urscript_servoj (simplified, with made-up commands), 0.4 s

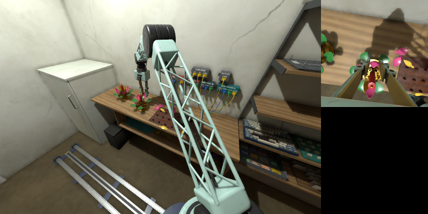R joints -1 52 63 -1 65 49, 1014 11 136, 0 -1 -100, -75 -67 1, 36. Torso joints 18. Base. Head -20 37. Camera 62 180 682, 75 -27 -60, -34 -94 0
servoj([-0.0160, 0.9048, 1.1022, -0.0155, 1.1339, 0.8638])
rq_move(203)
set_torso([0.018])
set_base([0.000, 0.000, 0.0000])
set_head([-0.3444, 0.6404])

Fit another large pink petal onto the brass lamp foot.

servoj([-0.0201, 0.9120, 1.1042, -0.0299, 1.1288, 0.8741])
rq_move(207)
set_base([0.000, 0.000, 0.0002])
